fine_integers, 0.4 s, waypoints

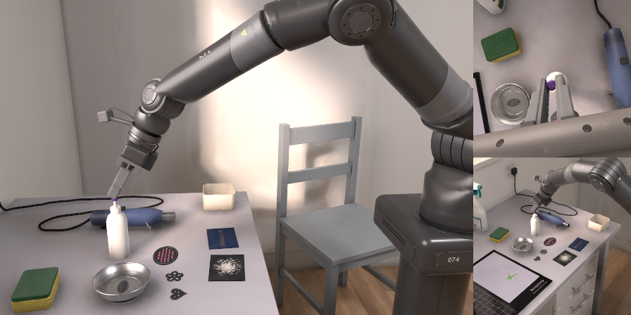R 14 -750 899, 2 -50 -86, -100 -3 0, 12. Camera 850 -554 1228, -95 7 -30, 8 100 0
1421,-74950,89896,19559,-19018,5285,1193

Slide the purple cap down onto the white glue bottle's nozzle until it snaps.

1421,-74901,88138,19568,-19010,5283,29
